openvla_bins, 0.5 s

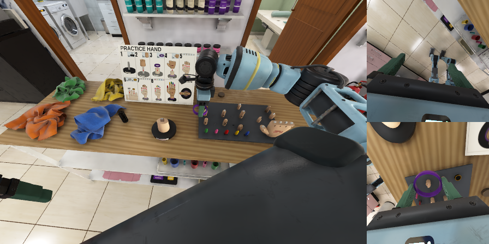R 78 -63 566, 0 63 78, 6 -77 63, 66. L -329 164 225, 0 63 78, 91 -32 26, 110. Base. Head -24 51. Camera 1311, 0 -63 -78

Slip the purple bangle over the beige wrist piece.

41 141 108 128 127 126 129 128 128 128 128 128 128 255 128 128 128 128 128
